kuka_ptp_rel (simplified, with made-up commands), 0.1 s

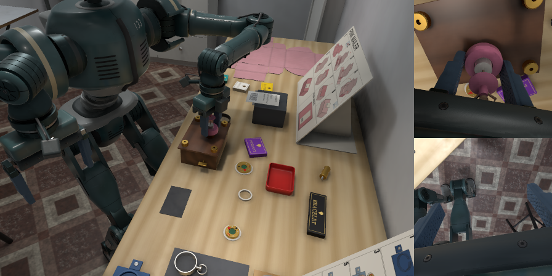R joints -10 115 22 122 -64 86 -142, 341 -339 219, 0 0 -100, 0 -100 0, 110. L joints 88 35 -88 120 -91 91 -95, 363 93 100, 0 0 -100, 0 100 0, 47. Torso joints 332. Base. Camera 804 -472 646, -48 60 -63, 77 64 2

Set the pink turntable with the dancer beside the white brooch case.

R: PTP_REL {A1 0.01, A2 0.04, A3 0.03, A4 0.04, A5 0.03, A6 0.00, A7 0.05}
L: PTP_REL {A1 0.63, A2 1.95, A3 0.78, A4 1.52, A5 1.06, A6 0.61, A7 3.41}
L: GRIP(40.4)
